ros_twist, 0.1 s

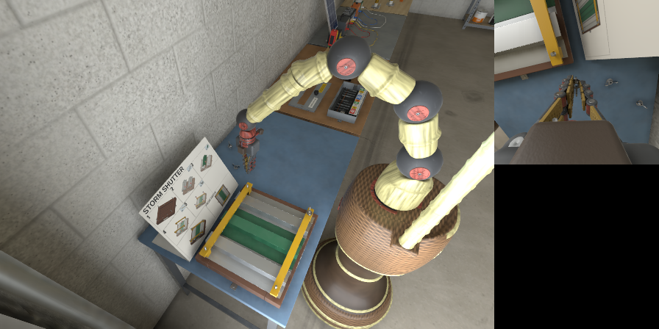R 627 88 924, 1 -1 -100, 98 -17 1, 12. Base. Camera 226 769 1834, 34 -57 -75, -87 -49 -3

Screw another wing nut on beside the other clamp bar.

twist: {linear: {x: -0.097, y: 0.211, z: 0.088}, angular: {x: -0.02, y: 0.00, z: 0.65}}
gripper: {position: 0.000}
cmd_vel: {linear: {x: 0.000, y: 0.000}, angular: {z: 0.00}}
